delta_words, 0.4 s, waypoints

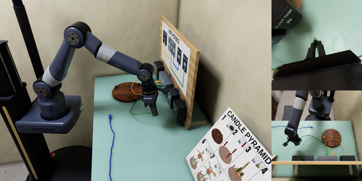R 67 671 842, 18 98 -5, -25 0 -97, 13. Base. Camera 776, -2 54 84, 100 4 0

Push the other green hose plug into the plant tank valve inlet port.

R right 50 down 18 away 26 ccw 21 close 12 B500500500
